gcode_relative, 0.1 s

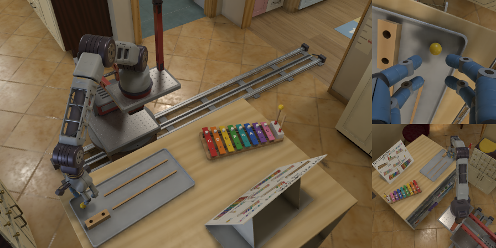R 780 -474 71, 1 0 -100, -94 -33 -1, 33, tips 18 -24 147, 18 25 147, -18 25 146, -18 -24 147. Base. Camera 1509 -539 1204, -54 39 -75, 56 83 2

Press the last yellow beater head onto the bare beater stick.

G91 G1 X0.0 Y0.0 Z0.0 A0.0 B0.0 C0.0 S32.8
